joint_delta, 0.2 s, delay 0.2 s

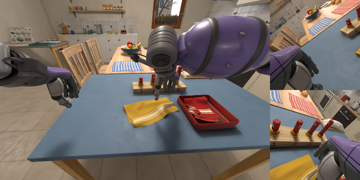R joints 147 36 -95 113 -109 106 -67, 554 -136 100, 1 0 -100, 75 -66 1, 72, tips 15 4 125, 21 90 126, 4 90 125, -13 91 122. L joints 148 66 -82 138 74 -88 71, 473 189 143, 9 0 -100, -100 -1 -9, 25, tips 15 -27 124, 21 -67 125, 4 -67 125, -12 -67 122. Torso joints 202. Base. Camera 234 -4 338, 82 -4 -57, -5 -100 0

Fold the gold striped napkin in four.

R536409435419580522650501t500500500i500500500m500500500r500500500 L504499503498505497499501t500500501i500499500m500500500r500500500 T497 B500500500
